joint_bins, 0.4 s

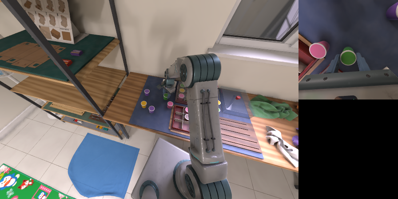R joints -38 43 -5 94 5 43 57, 519 314 70, 0 0 -100, 45 90 0, 45. Torso joints 502. Base. Camera -11 186 724, 52 28 -81, 48 -88 0

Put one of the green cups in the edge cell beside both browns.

130 98 125 149 127 136 127 99 128 128 128 128
